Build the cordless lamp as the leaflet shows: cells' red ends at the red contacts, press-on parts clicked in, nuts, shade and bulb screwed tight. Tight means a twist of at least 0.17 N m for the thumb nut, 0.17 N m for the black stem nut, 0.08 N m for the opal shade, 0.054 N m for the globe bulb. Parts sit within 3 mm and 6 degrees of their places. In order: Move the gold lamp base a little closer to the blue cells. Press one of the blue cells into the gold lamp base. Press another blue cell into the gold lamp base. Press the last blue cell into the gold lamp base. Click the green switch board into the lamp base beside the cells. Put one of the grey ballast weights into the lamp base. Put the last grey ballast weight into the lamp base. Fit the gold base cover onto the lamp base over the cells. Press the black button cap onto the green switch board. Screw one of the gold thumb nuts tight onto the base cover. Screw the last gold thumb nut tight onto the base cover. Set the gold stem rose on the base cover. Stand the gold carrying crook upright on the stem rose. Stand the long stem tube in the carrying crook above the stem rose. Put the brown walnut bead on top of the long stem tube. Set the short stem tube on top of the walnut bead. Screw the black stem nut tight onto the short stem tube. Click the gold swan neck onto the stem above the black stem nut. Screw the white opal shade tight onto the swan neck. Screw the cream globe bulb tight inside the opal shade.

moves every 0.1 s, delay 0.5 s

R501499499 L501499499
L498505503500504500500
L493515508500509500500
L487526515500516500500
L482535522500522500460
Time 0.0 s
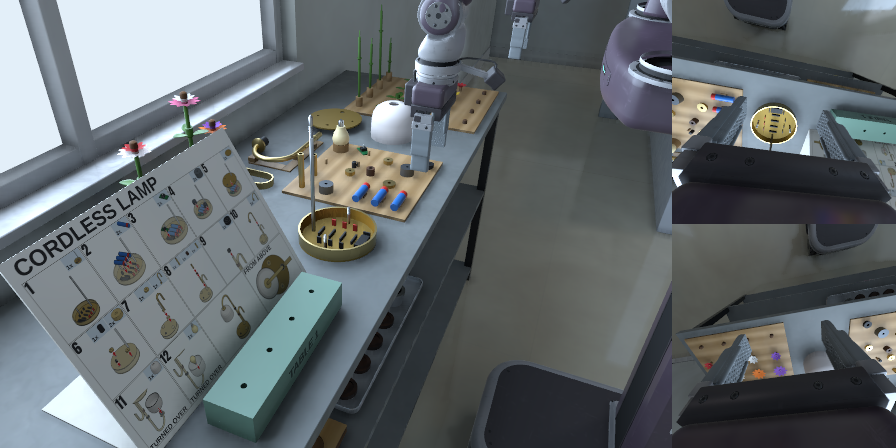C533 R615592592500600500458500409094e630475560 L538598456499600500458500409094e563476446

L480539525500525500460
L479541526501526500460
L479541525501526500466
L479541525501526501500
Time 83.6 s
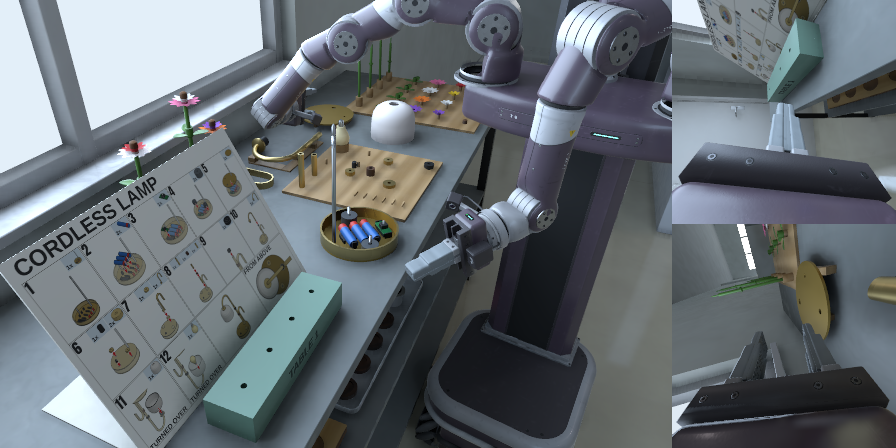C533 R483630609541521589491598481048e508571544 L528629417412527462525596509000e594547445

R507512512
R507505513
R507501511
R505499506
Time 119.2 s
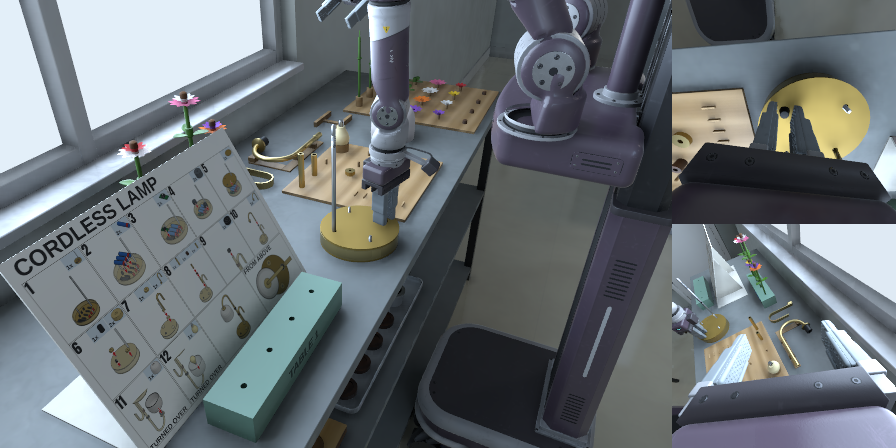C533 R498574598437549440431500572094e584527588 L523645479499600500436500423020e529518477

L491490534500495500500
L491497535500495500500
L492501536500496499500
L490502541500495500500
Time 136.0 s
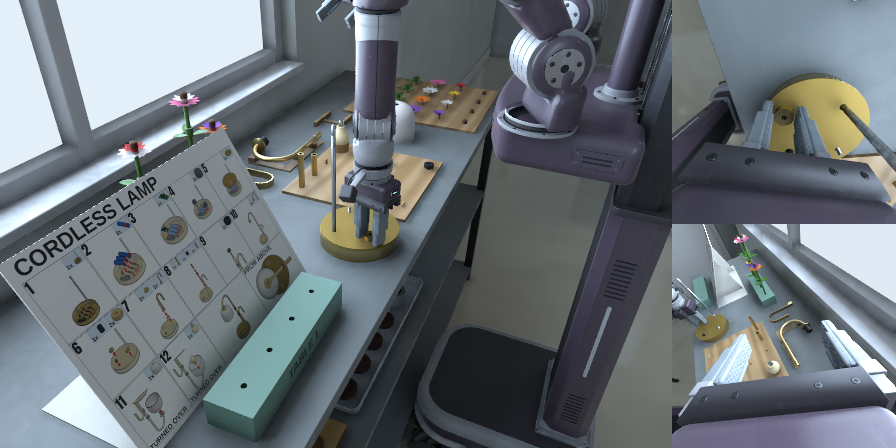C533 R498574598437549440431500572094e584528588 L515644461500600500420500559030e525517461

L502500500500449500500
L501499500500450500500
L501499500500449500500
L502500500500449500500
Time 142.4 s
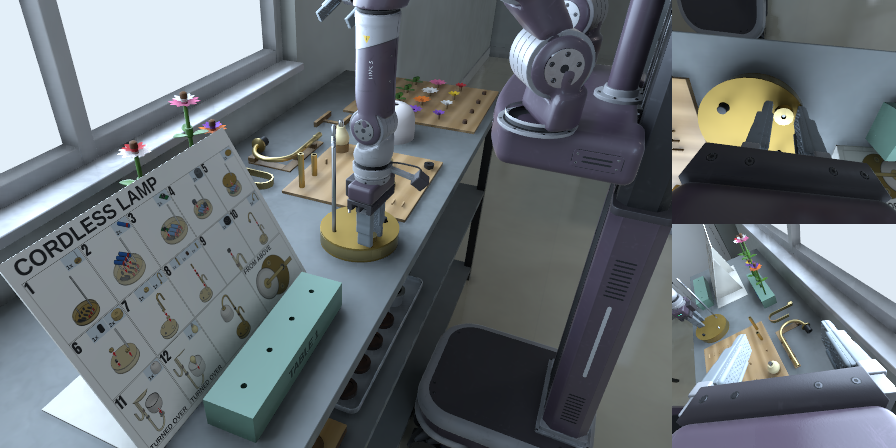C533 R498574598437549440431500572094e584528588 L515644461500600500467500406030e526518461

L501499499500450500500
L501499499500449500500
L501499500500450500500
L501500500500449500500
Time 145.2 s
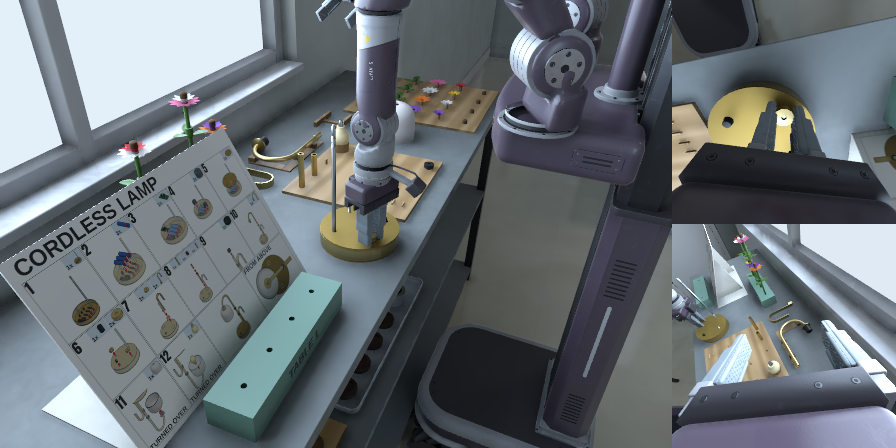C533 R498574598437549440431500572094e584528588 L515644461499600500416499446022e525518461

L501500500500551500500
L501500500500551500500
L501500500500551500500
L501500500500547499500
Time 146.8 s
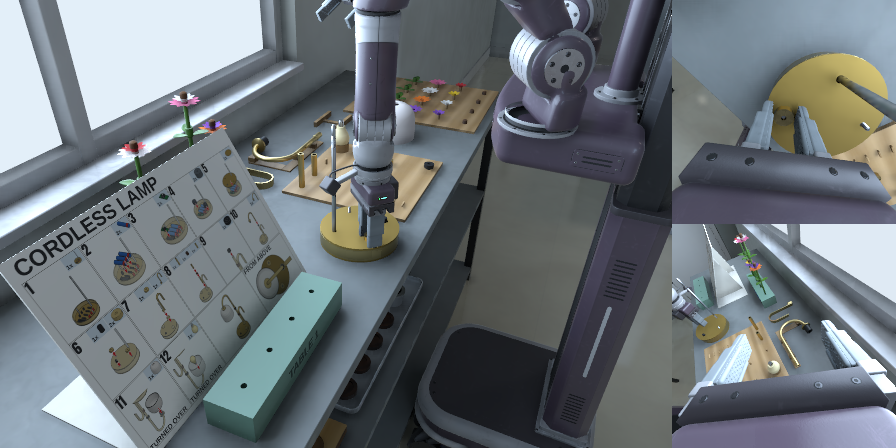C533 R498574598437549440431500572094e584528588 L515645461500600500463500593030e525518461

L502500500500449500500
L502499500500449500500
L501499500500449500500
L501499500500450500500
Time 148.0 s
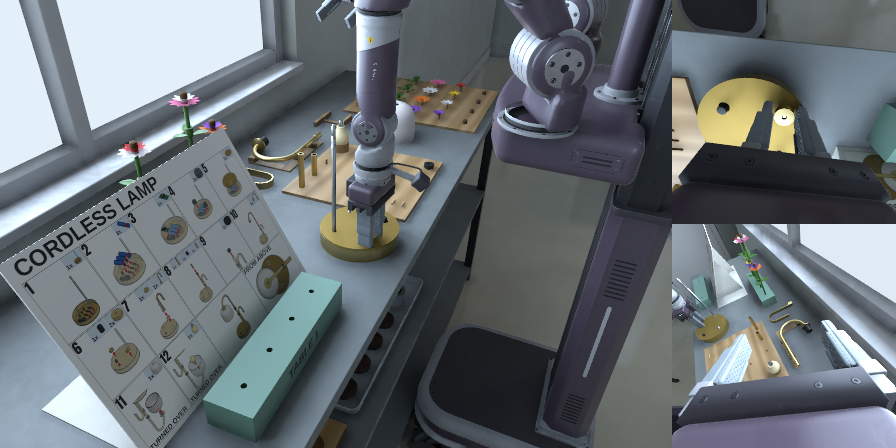C533 R498574598437549440431500572094e584528588 L515645461499600500467500406030e525518461

L501499500500450500500
L501499500500449500500
L501499500500449500500
L501500500500449500500e500500501
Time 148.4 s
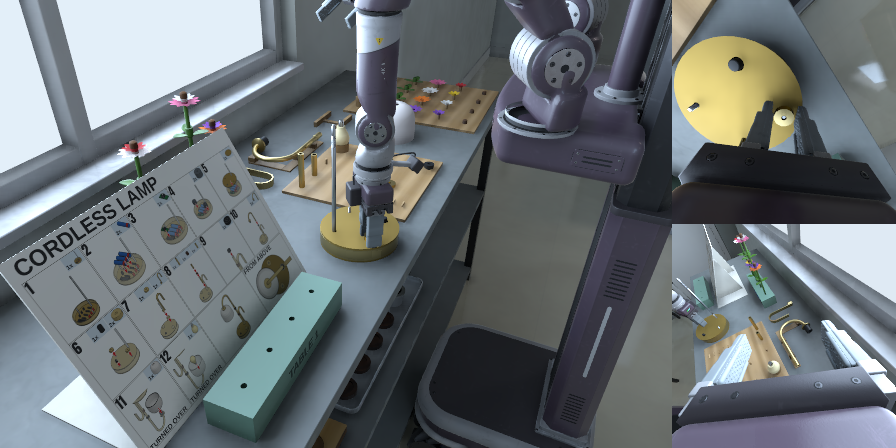C533 R498574598437549440431500572094e584528588 L515645461499600500534500406030e525518461

L500500499499449500500e499501500
L500499499499453500486e499500500
L501499500500471500500e500501500
L501500500500494500500e501501500
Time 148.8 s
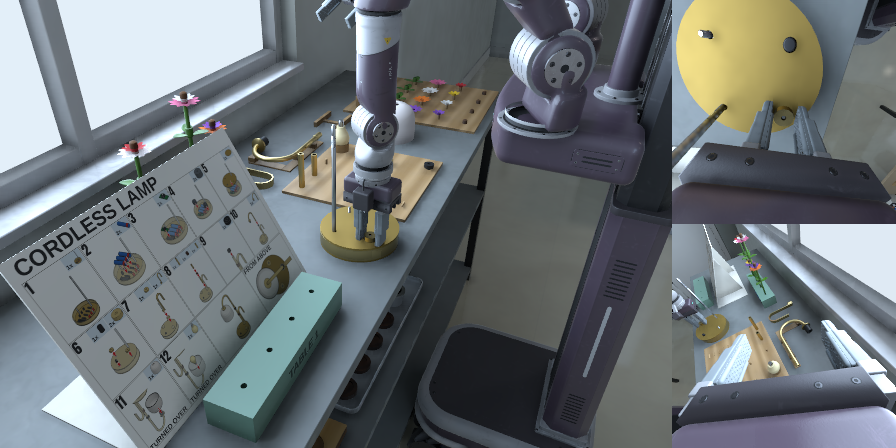C533 R498574598437549440431500572094e584528588 L515644461500600500594500466030e525518461

L501500500500521500500e500501500
L501500500500542500500e500501500
L501500500500551500500e500501500
L501500500500552500500e502501500
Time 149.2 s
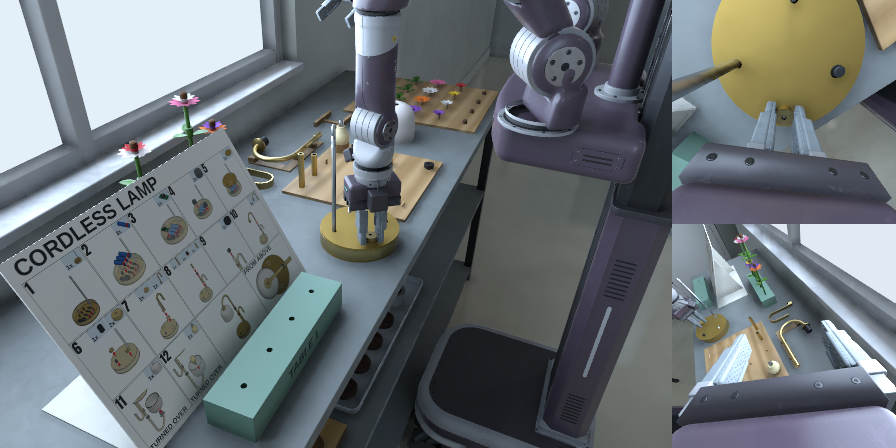C533 R498574598437549440431500572094e584527588 L515644461500600500595500530022e525518461

L501500500501552500500e502500500
L501500500501552500500
L501500500500552500500
L501500500500552500500
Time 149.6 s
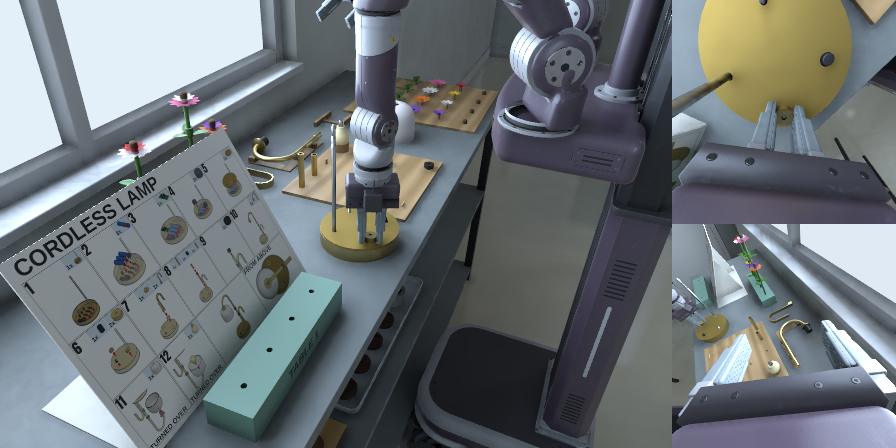C533 R498574598437549440431500572094e584527588 L515645461500600500598500480022e525518461

L501500500500552500500
L501500500500551500500
L501500500500551500500
L501500500500551500500
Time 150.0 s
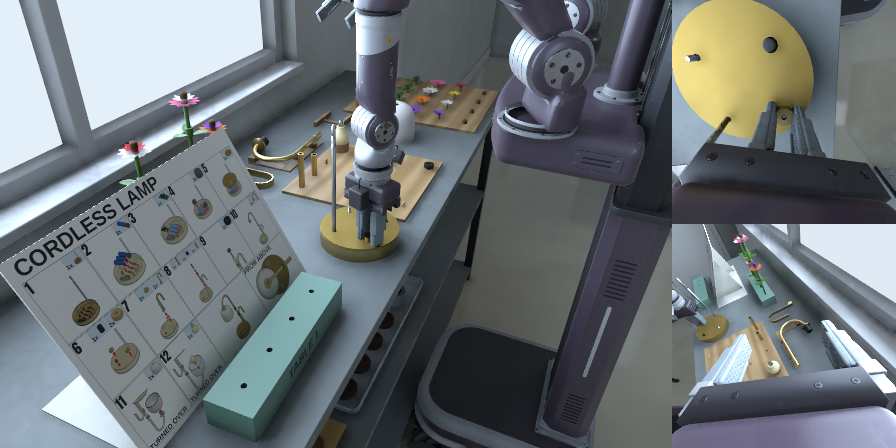C533 R498574598437549440431500572094e584528588 L515645461499600500563500422022e525518461

L501500500500551500500
L501500500500551500500
L501500500500551500500
L501500500500551500500e499500500
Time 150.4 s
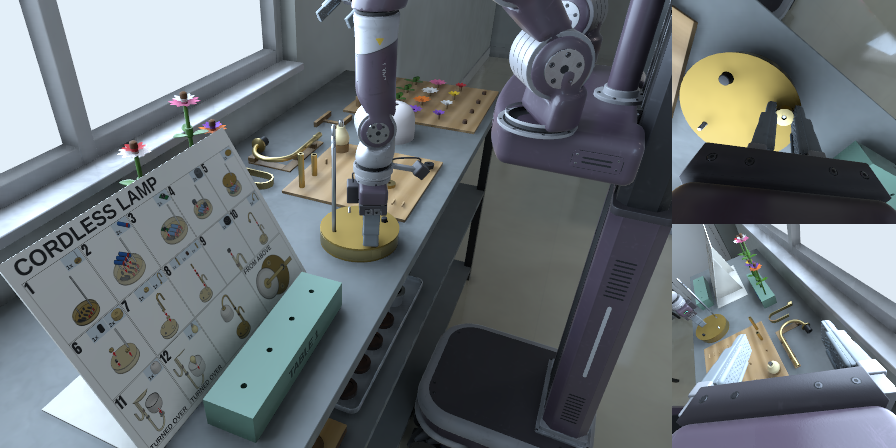C533 R498574598437549440431500572094e584528588 L515645461499600500479500402022e525518461

L501500500500551500500e498501500
L501500500500551500500e498501500
L501500500500550500500e498501500
L501500500500550500500e498501500
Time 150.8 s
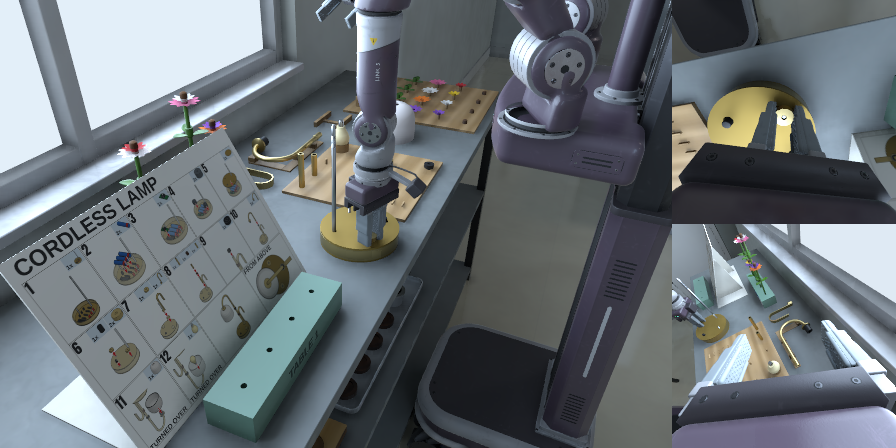C533 R498574598437549440431500572094e584528588 L515645461499600500416499446022e525518461

L501500500500551500500e504501500
L501500500500551500500
L501500500500551499500
L501500500500548500500
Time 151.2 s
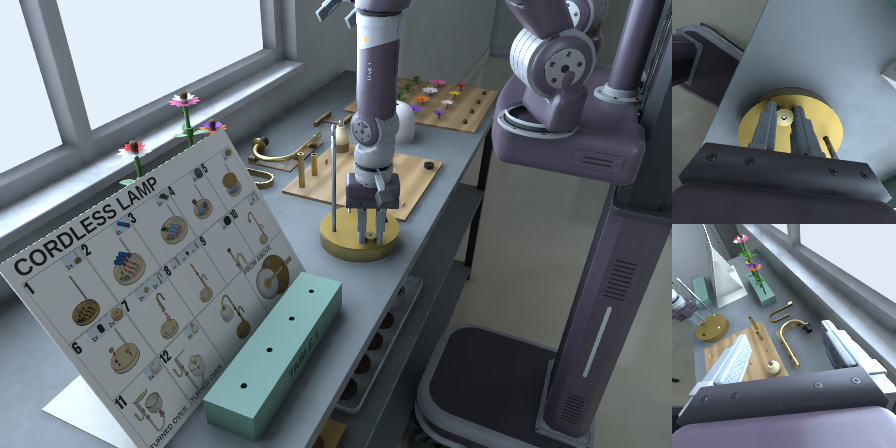C533 R498574598437549440431500572094e584528588 L515645461499600500402499521022e525518461

L501500500500529500500
hold
L501500500500501500500
hold
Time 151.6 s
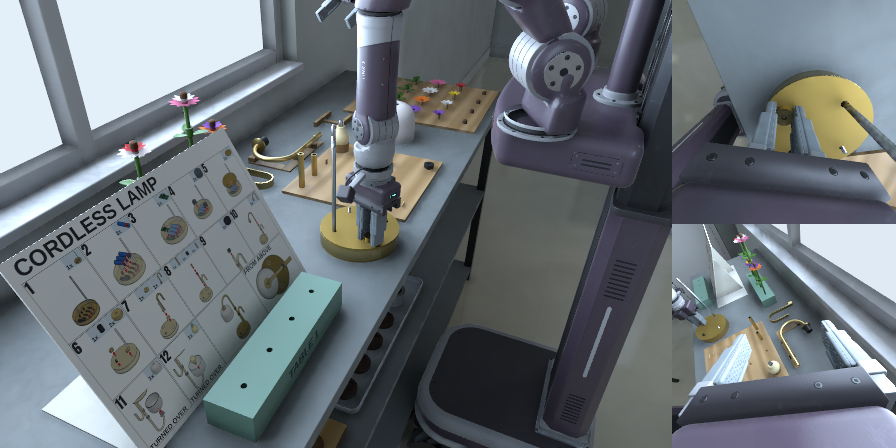C533 R498574598437549440431500572094e584528588 L515645461500600500446500584022e525518461

L501500500500499500510
L501500500500499500508
L501500500500496500500
L501499499500478500500
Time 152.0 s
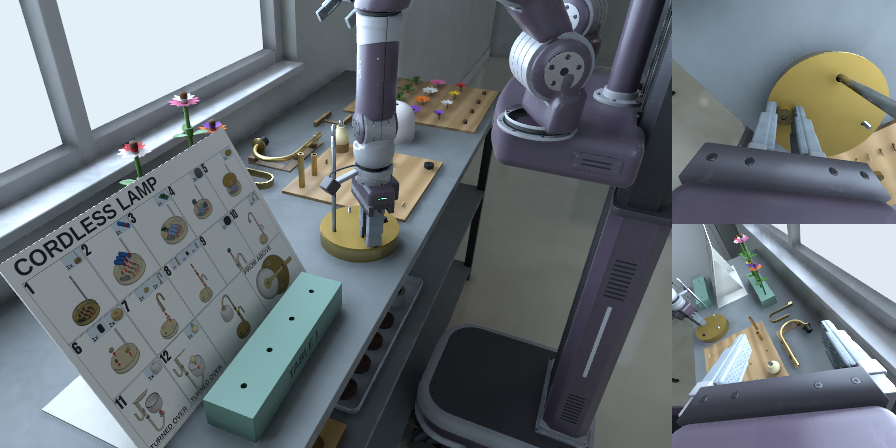C533 R498574598437549440431500572094e584528588 L515645461499600500470500595022e525518461

L501499499500459500500
L502499500500450500500
L501499500500449500500
L501500500500449500500
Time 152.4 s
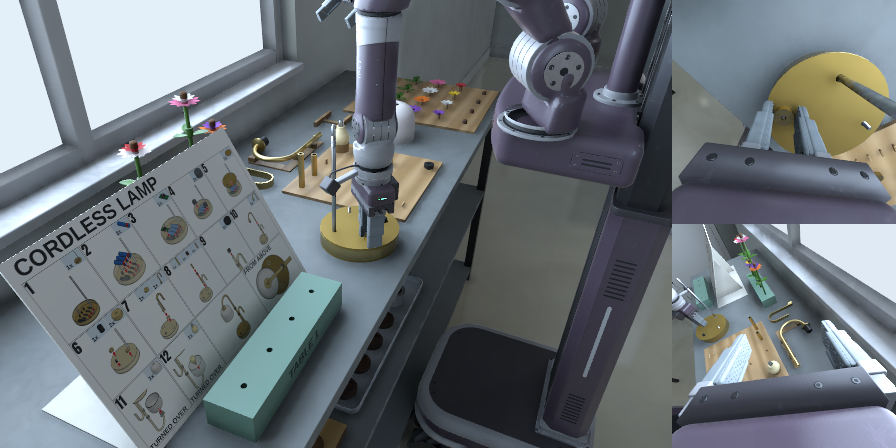C533 R498574598437549440431500572094e584528588 L515645461499600500469500595030e525518461

L501500500500449500500
L501499500499449500500
L501499500499450500500
L501499500500450500500
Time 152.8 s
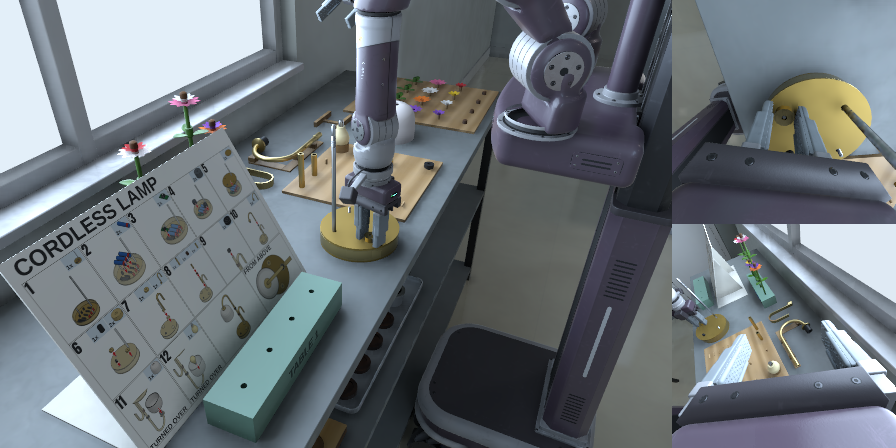C533 R498574598437549440431500572094e584528588 L515645461500600500414499551030e525518461

L501499500500449500500
L502500499500449500500
L501500499500450500500
L501500500500449500500
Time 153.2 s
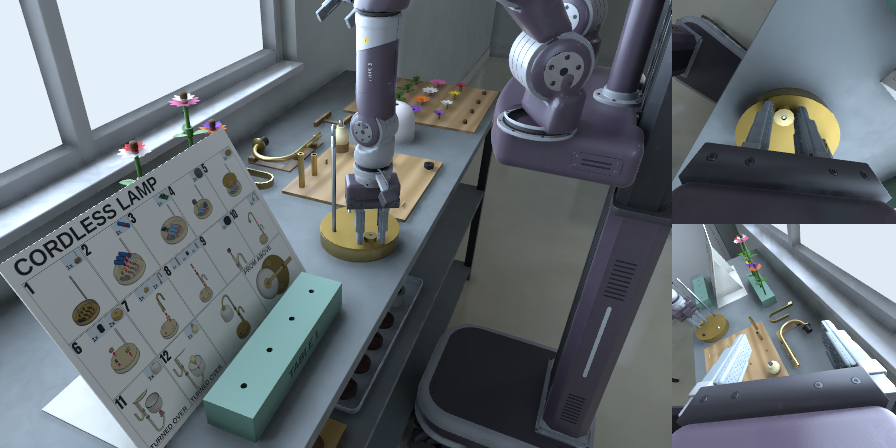C533 R498574598437549440431500572094e584528588 L515645461500600500403500475030e525518461

L501500500500449500500
L501499500500449500500
L501499500500449500500
L501499500500450500500
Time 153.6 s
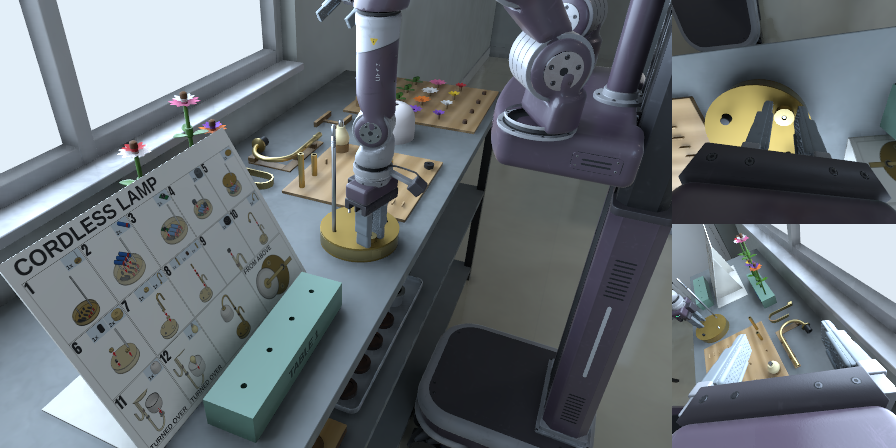C533 R498574598437549440431500572094e584528588 L515645461500600500440500420030e525518461

L501499500500449500500
L501499500500449500500
L501499500500453500486
L501499500500471500500
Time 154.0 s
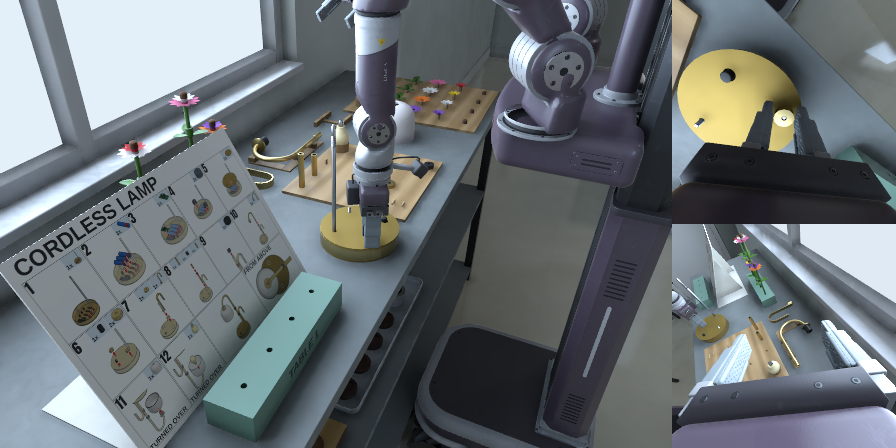C533 R498574598437549440431500572094e584528588 L515645461500600500524500403030e525518461

L501500500500494500500
L501500500500518501500
L501500500500536501500
L501500500500548500500
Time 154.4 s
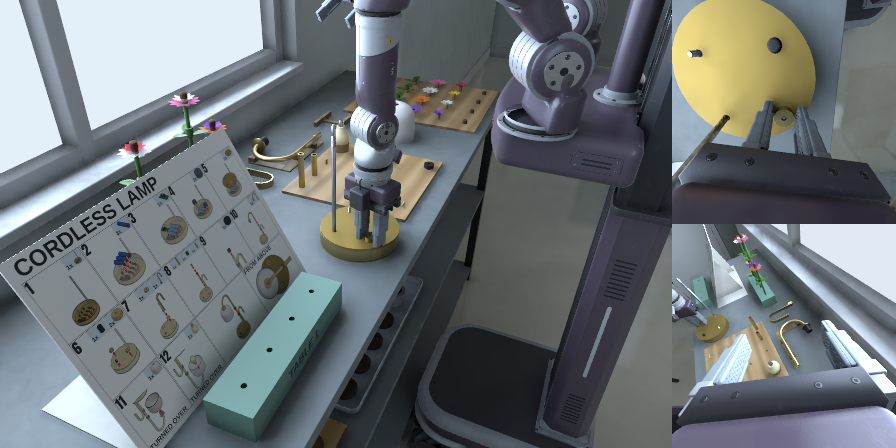C533 R498574598437549440431500572094e584528588 L515645461500600500580500440029e525518461

L501500500500554500500
L501501500500555500500
L501501500500555500500
L500501500500556500500
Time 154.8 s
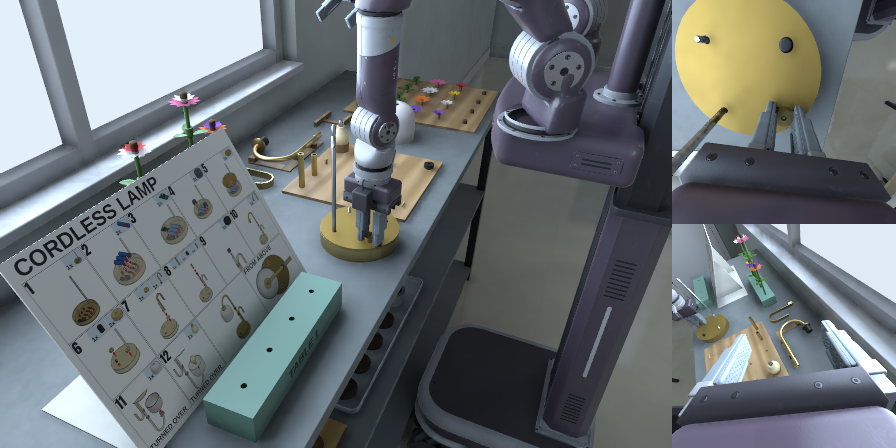C533 R498574598437549440431500572094e584528588 L515645461499600500573501432022e526518461

L500502500500555500500
L501502500500555500500
L501502500500552500500
L501503500500533500500
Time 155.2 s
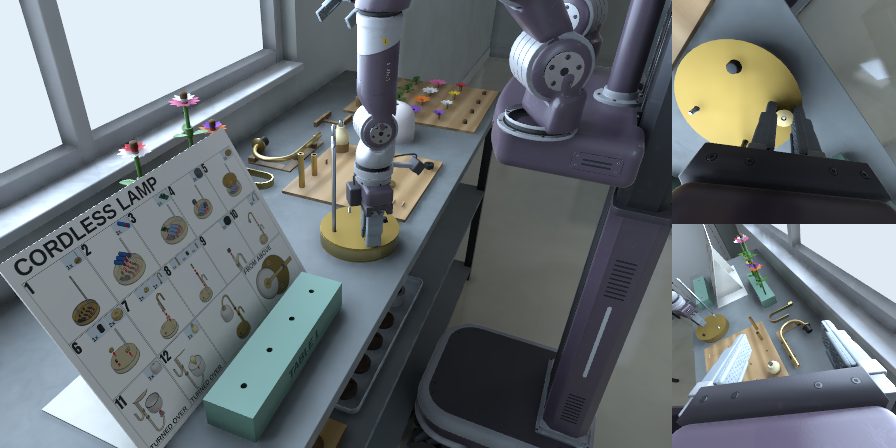C533 R498574598437549440431500572094e584528588 L515645461499600500511500401022e525518461

L501502501501513500500
L501502501
hold
hold
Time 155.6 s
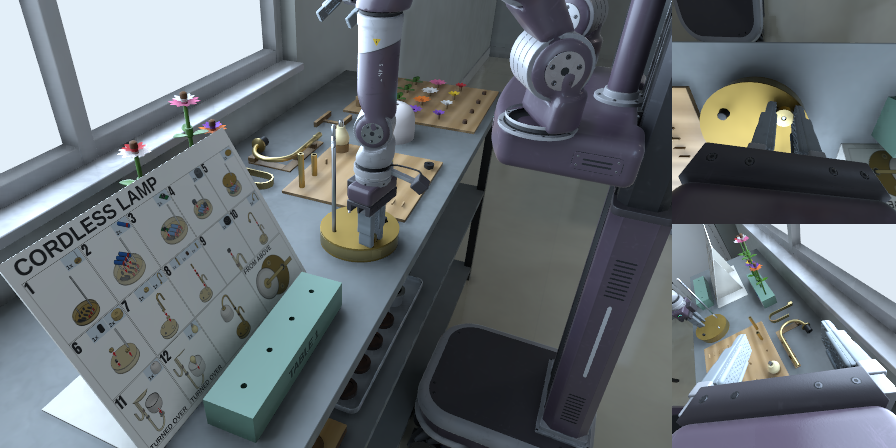C533 R498574598437549440431500572094e584528588 L515645461499600500435499424022e526519461

L501502500500502500510
L501502500500501500509
hold
hold
